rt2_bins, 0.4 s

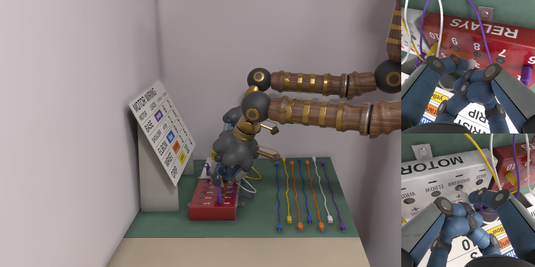R 673 -178 81, 39 40 -83, 59 59 56, 0, tips 0 17 150, 14 1 179, 0 -24 112, -14 0 178. L 674 16 80, 39 -39 -83, -59 59 -56, 0, tips 0 -17 151, 13 0 178, 0 24 112, -14 1 179. Base. Camera 522 1474 600, 14 -96 -25, -99 -12 -6

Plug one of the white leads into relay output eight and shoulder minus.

0 130 128 125 128 128 128 255 128 128 128 128 128 128 128 128 128 128 128 128 129 128 125 128 128 128 254 128 128 128 128 128 128 128 128 128 128 128 128 128 128 128
